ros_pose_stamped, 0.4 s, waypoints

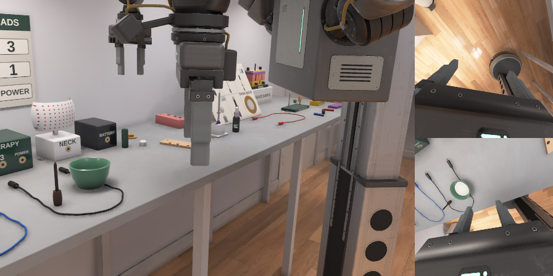R 535 -154 303, 0 6 -100, -80 -60 -4, 52. L 410 483 276, 0 0 -100, 0 -100 0, 110. Base. Camera 454 946 403, -12 -96 -26, -99 12 4
right_pose: {position: {x: 0.5351, y: -0.1538, z: 0.3029}, orientation: {x: -0.894, y: 0.446, z: 0.014, w: 0.028}}
right_gripper: {position: 0.0517}
left_pose: {position: {x: 0.4096, y: 0.4834, z: 0.2755}, orientation: {x: 1.000, y: 0.000, z: 0.000, w: 0.001}}
left_gripper: {position: 0.1100}
base: {forward: 0.0000, left: 0.0000, turn_left: 0.000}

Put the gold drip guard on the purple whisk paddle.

right_pose: {position: {x: 0.5416, y: -0.2278, z: 0.3019}, orientation: {x: -0.736, y: 0.675, z: 0.032, w: 0.032}}
left_pose: {position: {x: 0.4094, y: 0.4836, z: 0.2758}, orientation: {x: 1.000, y: 0.000, z: 0.000, w: 0.000}}
